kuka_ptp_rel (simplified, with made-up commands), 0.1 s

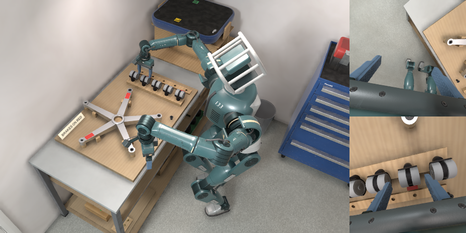R joints 107 85 -110 91 -86 85 -44, 406 -515 143, 4 5 -100, 76 -65 0, 71. L joints 132 37 -118 75 -59 98 -148, 508 260 368, 0 0 -100, 0 -100 0, 110. Torso joints 321. Base. Camera 594 982 1476, -17 -63 -76, -98 21 5

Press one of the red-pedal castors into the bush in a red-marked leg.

R: PTP_REL {A1 -0.35, A2 -0.10, A3 -0.17, A4 -0.10, A5 0.00, A6 -0.52, A7 -0.03}
